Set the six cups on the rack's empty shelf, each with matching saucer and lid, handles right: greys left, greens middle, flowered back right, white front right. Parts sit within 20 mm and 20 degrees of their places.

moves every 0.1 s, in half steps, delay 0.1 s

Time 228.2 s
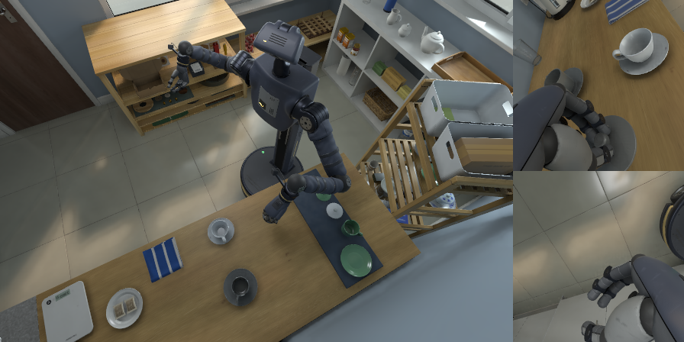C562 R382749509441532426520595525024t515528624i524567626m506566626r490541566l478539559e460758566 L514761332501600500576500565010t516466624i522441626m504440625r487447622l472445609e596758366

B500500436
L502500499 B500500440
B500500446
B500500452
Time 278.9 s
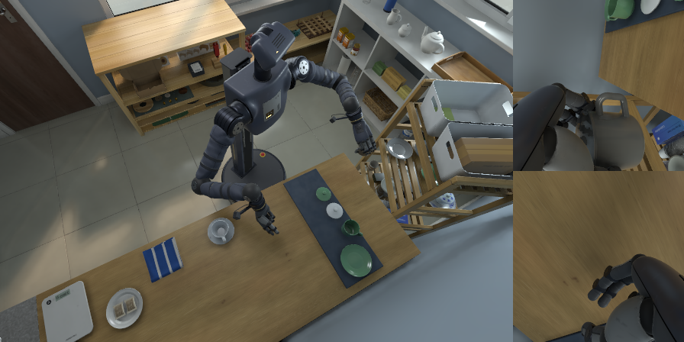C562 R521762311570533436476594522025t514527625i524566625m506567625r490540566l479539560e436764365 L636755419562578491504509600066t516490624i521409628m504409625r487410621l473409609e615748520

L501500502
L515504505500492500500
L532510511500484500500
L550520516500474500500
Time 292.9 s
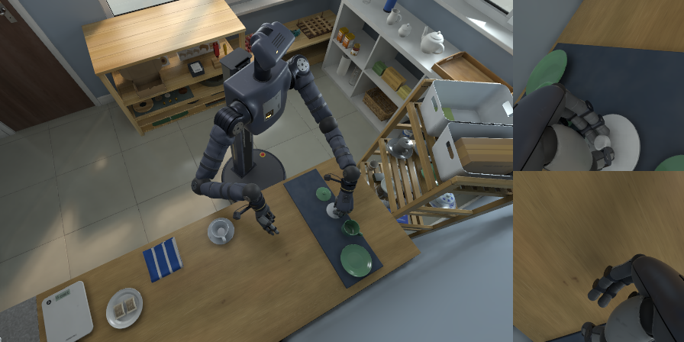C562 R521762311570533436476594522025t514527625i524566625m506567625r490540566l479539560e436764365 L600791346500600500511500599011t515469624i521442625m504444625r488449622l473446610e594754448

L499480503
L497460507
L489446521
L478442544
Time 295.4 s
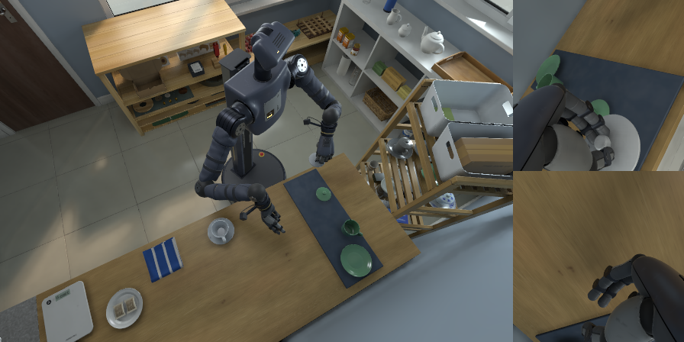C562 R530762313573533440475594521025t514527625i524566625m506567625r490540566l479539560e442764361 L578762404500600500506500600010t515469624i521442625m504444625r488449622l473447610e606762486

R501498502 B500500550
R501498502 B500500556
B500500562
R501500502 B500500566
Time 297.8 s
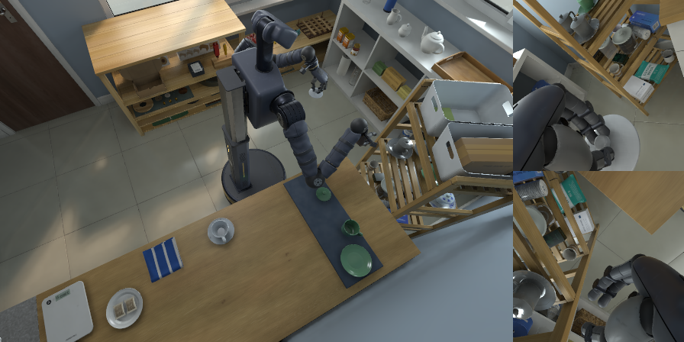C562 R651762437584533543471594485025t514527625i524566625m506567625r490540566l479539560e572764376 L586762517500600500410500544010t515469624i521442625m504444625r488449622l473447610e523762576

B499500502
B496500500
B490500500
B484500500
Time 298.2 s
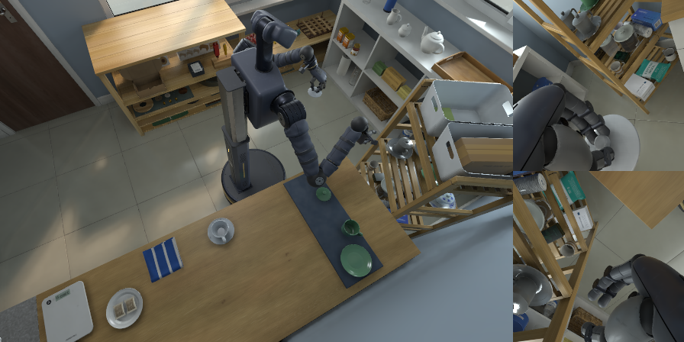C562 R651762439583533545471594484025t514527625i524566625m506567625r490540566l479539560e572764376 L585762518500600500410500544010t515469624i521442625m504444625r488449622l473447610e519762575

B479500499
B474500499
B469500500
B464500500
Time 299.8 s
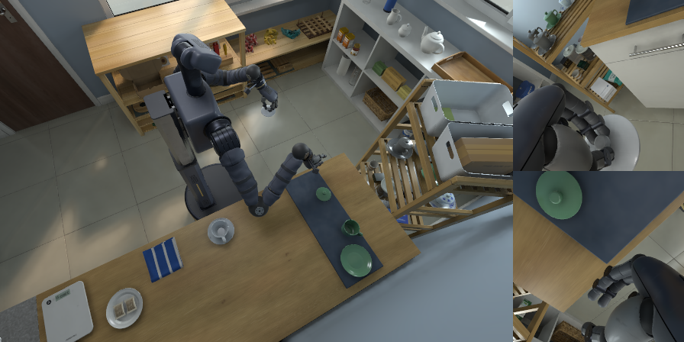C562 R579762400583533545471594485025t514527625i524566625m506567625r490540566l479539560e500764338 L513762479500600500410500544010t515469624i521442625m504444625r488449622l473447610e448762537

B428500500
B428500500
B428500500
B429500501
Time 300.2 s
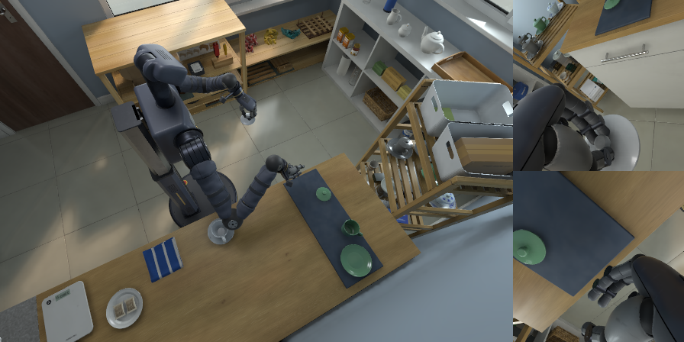C562 R547762383583533545471594485025t514527625i524566625m506567625r490540566l479539560e465764319 L481762462500600500410500544010t515469624i521442625m504444625r488449622l473447610e413762518

B430500501
B431500500
B433500500
B436500500
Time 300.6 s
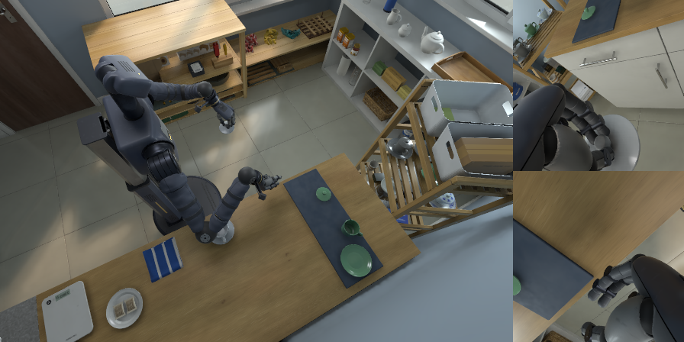C562 R519762368583533545471594484025t514527625i524566625m506567625r490540566l479539560e438764304 L453762448500600500410500544010t515469624i521442625m504444625r488449622l473447610e386762503

B439500500
B442500500
B446500500
B450500500
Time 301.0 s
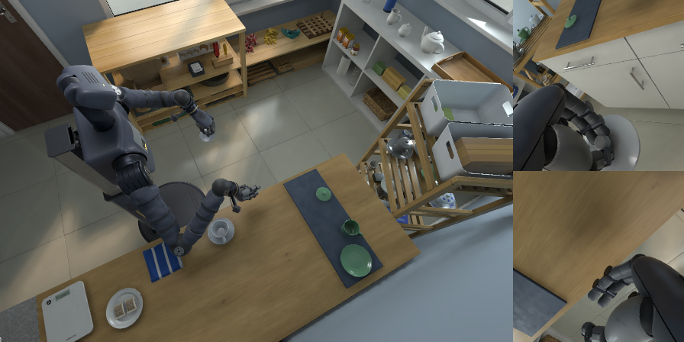C562 R498762357583533545471595484025t514527625i524566625m506567625r490540566l479539560e420764295 L432762436500600500410500544010t515469624i521442625m504444625r488449622l473447610e368762494

B453500500
B457500500
B462500500
B467500500
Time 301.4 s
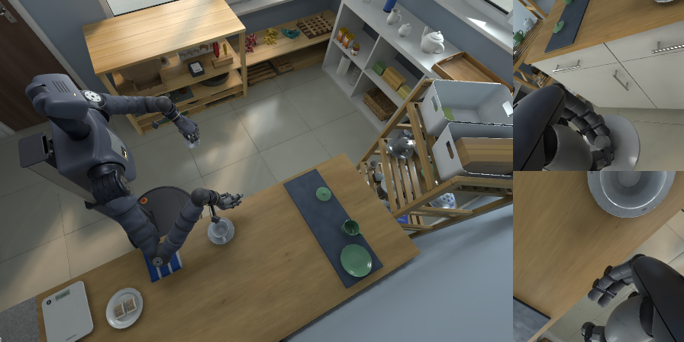C562 R479762347583533545471595485025t514527625i524566625m506567625r490540566l479539560e401764285 L413762426500600500410500544010t515469624i521442625m504444625r488449622l473447610e349762484

B472500500
B478500500
B483500500
B488500500
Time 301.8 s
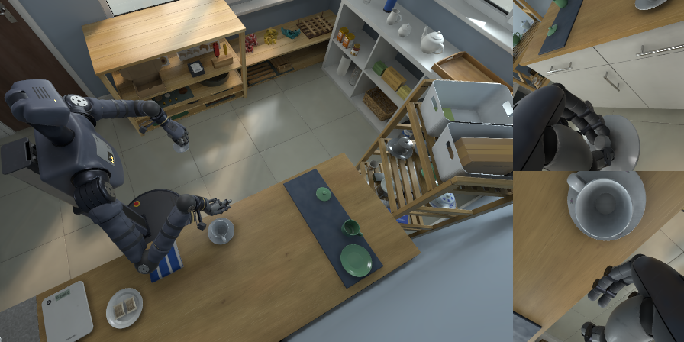C562 R467762340583533545471595485025t514527625i524566625m506567625r490540566l479539560e388764278 L401762420500600500410500544010t515469624i521442625m504444625r488449622l473447610e336762477

B494500500
B498500498
B500500491
B500500481
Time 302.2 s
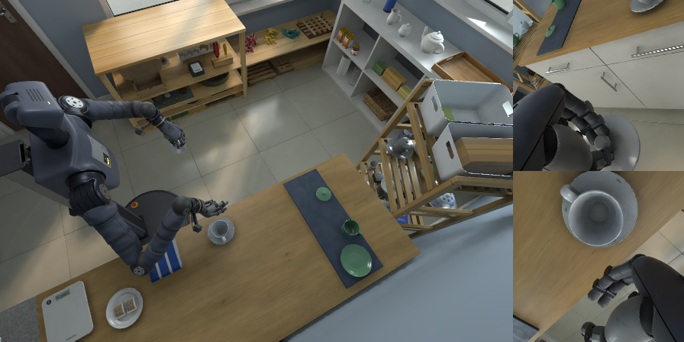C562 R465762339583533544471594485025t514527625i524566625m506567625r490540566l479539560e386764276 L399762418500600500410500544010t515469624i521442625m504444625r488449622l473447610e336762476

B500500470
R497500495 B500500460
L501498497 B500500451
R501500497 B500500443
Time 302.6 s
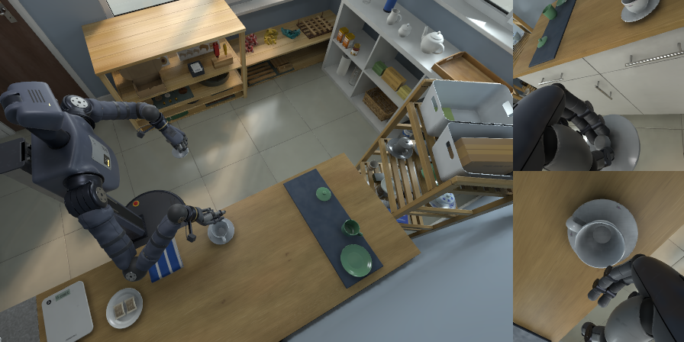C562 R461762323588533535470594488025t514527625i524566625m506567625r490540566l479539560e375764268 L404762409500600500415500553010t515469624i521442625m504444625r488449622l473447610e348762472

B500500437
B499500431
B499500427
B500500424
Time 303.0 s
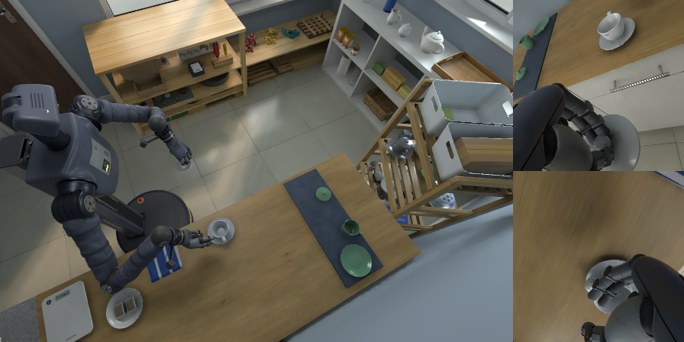C562 R451762297592533520468594493025t514527625i524566625m506567625r490540566l479539560e359764259 L410762392500600500425500567010t515469624i521442625m504444625r488449622l473447610e364762465

L499500498 B500500423
R500500500 B500500422
B499500424
B499500427
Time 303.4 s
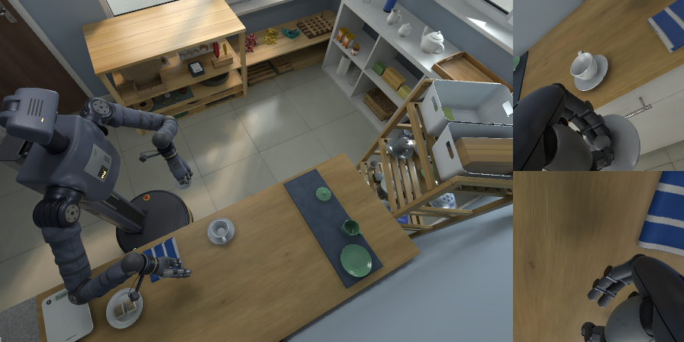C562 R430762265594533498467594501025t514527625i524566625m506567625r490540566l479539560e331764250 L413762367500600500443500582010t515469624i521442625m504444625r488449622l473447610e385762449

L498498501 B500500432
B500500437
B500500444
R501500502 B500500453
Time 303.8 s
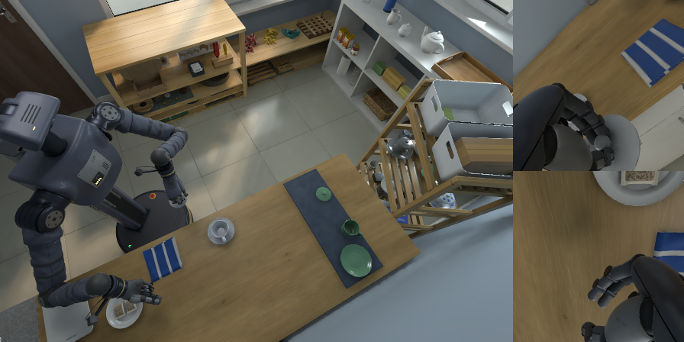C562 R405762242592533478468594508025t514527625i524566625m506567625r490540566l479539560e305764248 L410762345500600500462500593010t515469624i521442625m504444625r488449622l473447610e401762431

L499498503 B500500462
R501498502 B500500471
R502498503 B500500481
L501500502 B500500492
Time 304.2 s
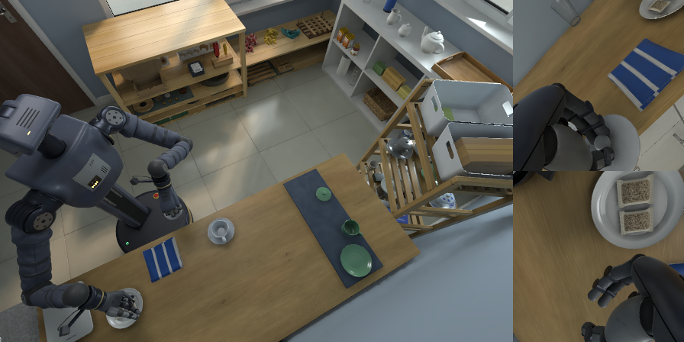C562 R388762230588533466470595512025t514527625i524566625m506567625r490540566l479539560e290764250 L406762332500600500475500597010t515469624i521442625m504444625r488449622l473447610e408762418

R504500502
hold
hold
hold
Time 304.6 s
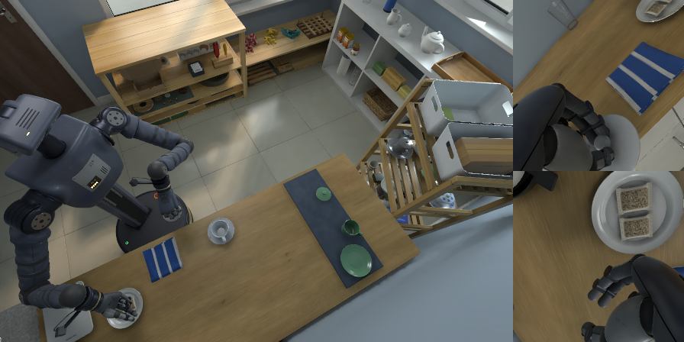C562 R388762230588533465470594512025t514527625i524566625m506567625r490540566l479539560e290764250 L406762331500600500476500597010t515469624i521442625m504444625r488449622l473447610e409762418

L521502496500494500500
L546504490500486500500
L570506487500478500500
L588508483500472500500
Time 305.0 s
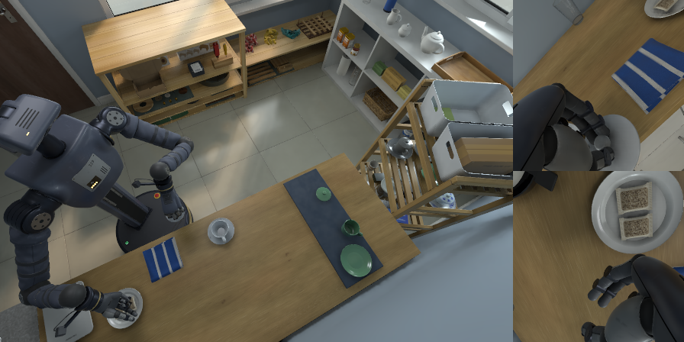C562 R388762230588533465470594512025t514527625i524566625m506567625r490540566l479539560e290764250 L411762331500600500470500596010t515469624i521442625m504444625r488449622l473447610e409761418

L596506480500470500500
L596506480499472498500
L597506482499470498500
L597504482499470498500
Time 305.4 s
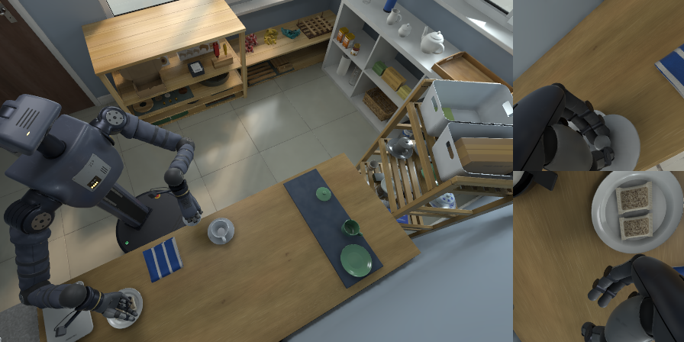C562 R388762230588533465470594512025t514527625i524566625m506567625r490540566l479539560e290764250 L431764327499600500451499587010t515469624i521442625m504444625r488449622l473447610e411759414

L594504481501470497500
L589508480501470497500
L583510482499470498500
L576510486499470498500
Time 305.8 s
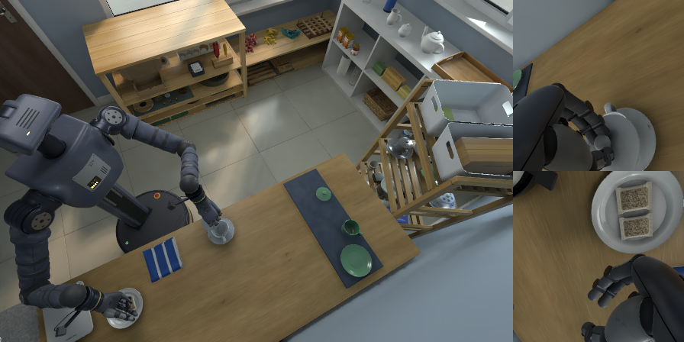C562 R388762230588533465470594512025t514527625i524566625m506567625r490540566l479539560e290764250 L452766322499600501432499573010t515469624i521442625m504444625r488449622l473447610e414755408

L562508490499476498500
L544504491499484498500
L523502495501490497500
hold
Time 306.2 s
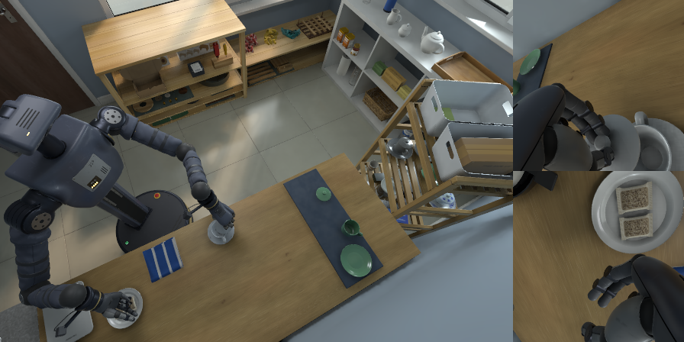C562 R388762230588533465470594512025t514527625i524566625m506567625r490540566l479539560e290764250 L467768320499600500420500559010t515469624i521442625m504444625r488449622l473447610e416751401

hold
hold
L490508499
L478516495
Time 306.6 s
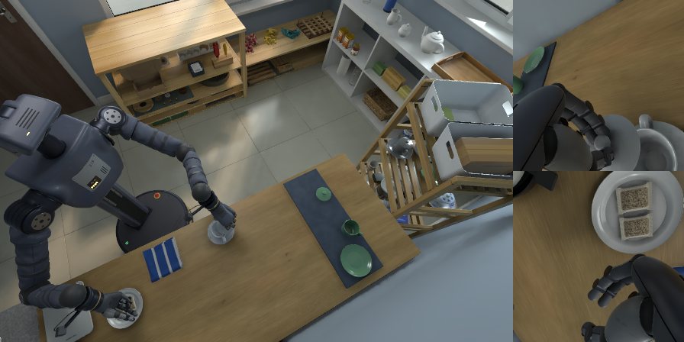C562 R388762230588533465470594512025t514527625i524566625m506567625r490540566l479539560e290764250 L467768320500600500419500559010t515469624i521442625m504444625r488449622l473447610e415752401

L468524494498502501500
L464530494
L475534497
L487532498
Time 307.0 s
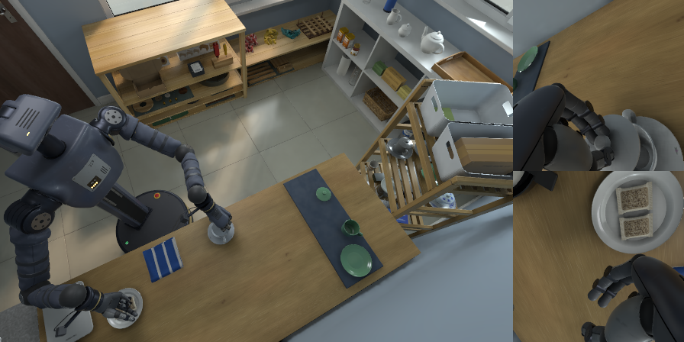C562 R388762230588533465470594512025t514527625i524566625m506567625r490540566l479539560e290764250 L461773318500600500420500559010t515469624i521442625m504444625r488449622l473447610e413756402

L494524499
L497514499
hold
hold
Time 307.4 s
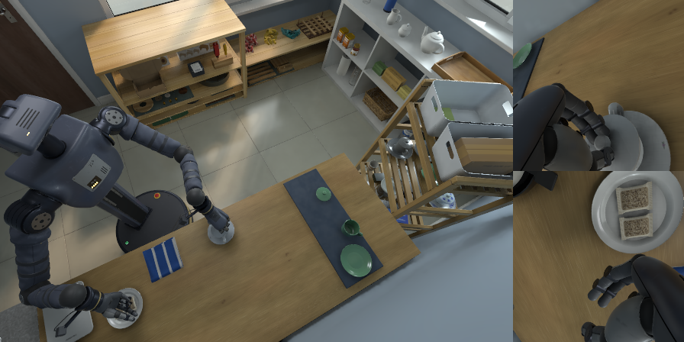C562 R388762230588533465470594512025t514527625i524566625m506567625r490540566l479539560e290764250 L459779318500600500420500559010t515469624i521442625m504444625r488449622l473447610e411758403

hold
Lt500490497i499507498m501504499
Lt500496499i500502499m500501499
Lt500501500i500499500m500499500r500499500l500499500
Lt500502500i500498500m500498500r500497500l500497500
Lt500503500i500497500m500497500r500496500l500496500
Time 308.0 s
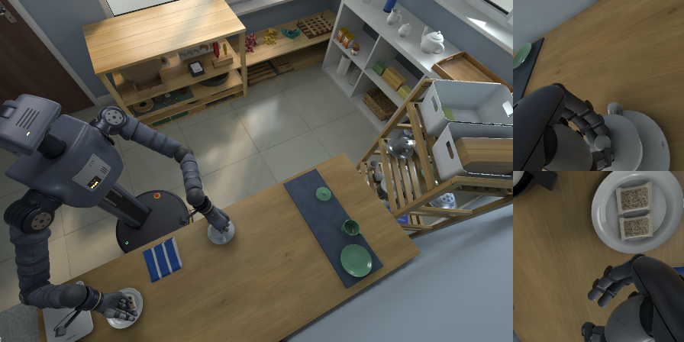C562 R388762230588533465470594512025t514527625i524566625m506567625r490540566l479539560e290764250 L459779318500600500420500559013t515470624i521441625m504443625r488448622l473446610e411758403

Lt500504500i500496500m500496500r500495500l500495500
Lt500511500i500487500m500486500r500481500l500484500
Lt500517500i500480500m500483500r500476500l500477500
L500500500t500523500i500475500m500480501r500472500l499472499
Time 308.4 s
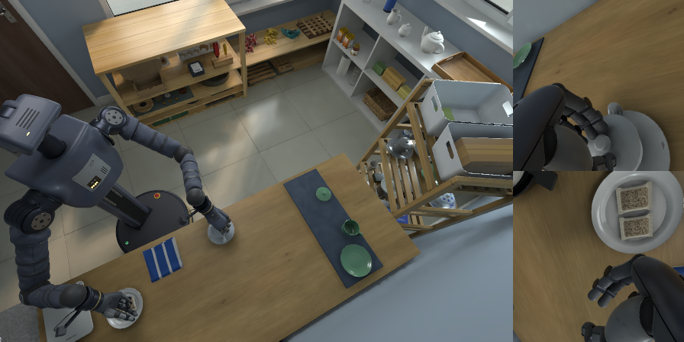C562 R388762230588533465470594512025t514527625i524566625m506567625r490540566l479539560e290764250 L459779318500600500420500559030t515478624i521432626m504433625r488435622l473434610e411758403

Lt500524500i500474500m500478501r500472500l500473496
Lt500522499i500478499m500472500r500477500l500478494
Lt500515498m500478499r500484499l500486494
Li500493499r500490499l500493496
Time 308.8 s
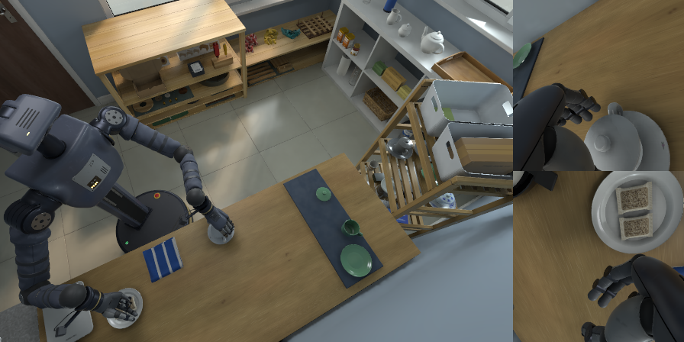C562 R388762230588533465470594512025t514527625i524566625m506567625r490540566l479539560e290764250 L459779318500600500420500559090t515507624i521400625m504402626r488401622l472401605e411758403

Li500496499
hold
Lt500501500
hold
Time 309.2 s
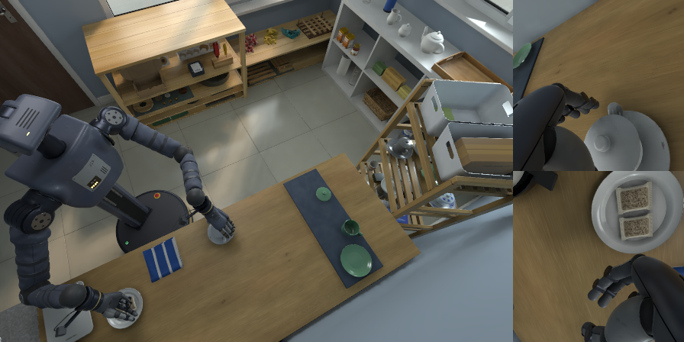C562 R388762230588533465470594512025t514527625i524566625m506567625r490540566l479539560e290764250 L459779318500600500420500559096t515511623i521398625m504395625r488394622l473399604e411758403

hold
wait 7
L500490500
L500476500500498500500
L503456498502492499500
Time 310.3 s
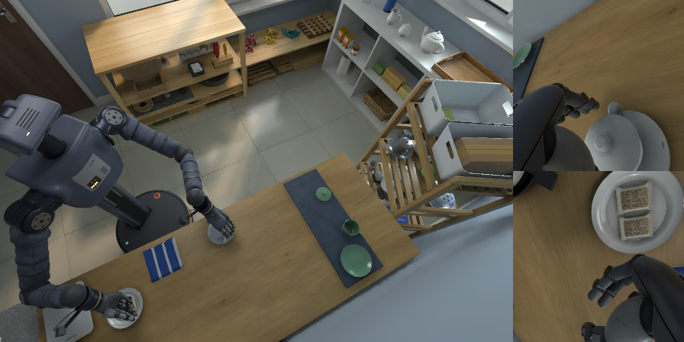C562 R388762230588533465470594512025t514527625i524566625m506567625r490540566l479539560e290764250 L459777318500600500419500559096t515512623i521398626m504395625r488394622l473399604e411757402

L505438497505484497500
L506428494506476494500
L505428492507470493500e525446464
L504444495510466494500e529438470
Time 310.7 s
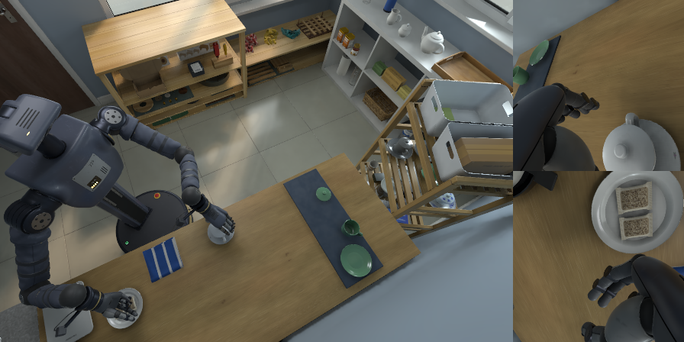C562 R388762230588533465470594512025t514527625i524566625m506567625r490540566l479539560e290764250 L460765317502600502413501550096t515512623i521398626m504395625r488394622l473399604e414752397

L503464498509466492500e521448473
L502492499509466492500e510466475
L499516498509466492500e500484474
L496542500510466494500
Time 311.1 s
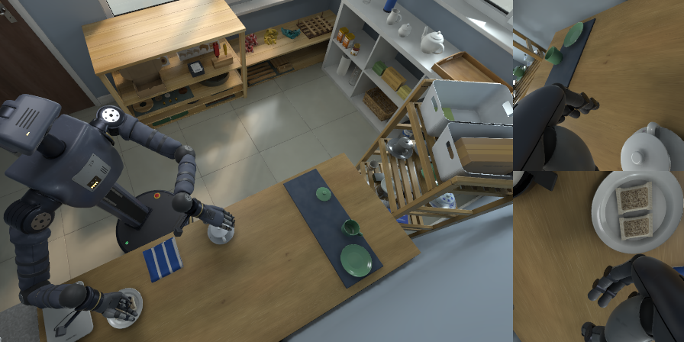C562 R388762230588533465470594512025t514527625i524566625m506567625r490540566l479539560e290764250 L461757317506599511403504525096t515512623i521398626m504395625r488394622l473399604e418741391

L494558501508468495500
L491558501506474494500
L492544503506482494500
L497524502503490498500
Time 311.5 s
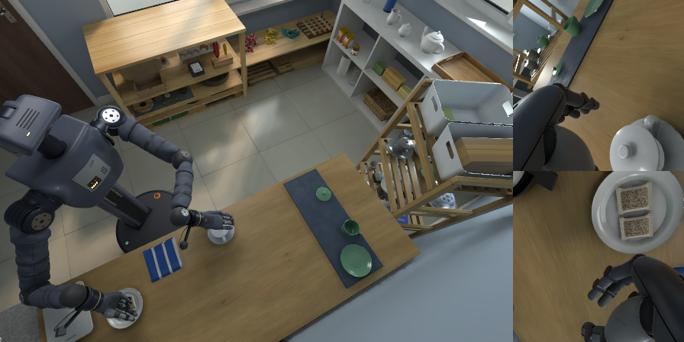C562 R388762230588533465470594512025t514527625i524566625m506567625r490540566l479539560e290764250 L460768317508598518400507502096t515512623i521398626m504395625r488394622l473398604e415744386

hold
hold
hold
hold
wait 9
